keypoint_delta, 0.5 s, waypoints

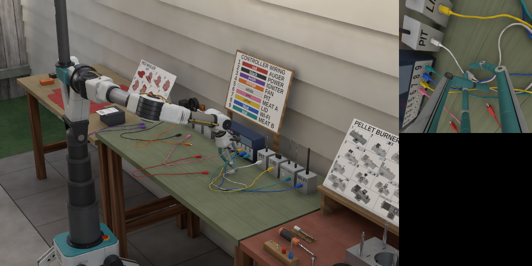R 166 1288 2583, 37 91 19, -81 42 -41, 46, tips 0 53 154, 15 9 199, -15 8 199. Base. Camera 1330, 0 40 92, 100 0 0

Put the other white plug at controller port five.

R511520510498501497506498501t500500500i500500500m500499500 B500500500
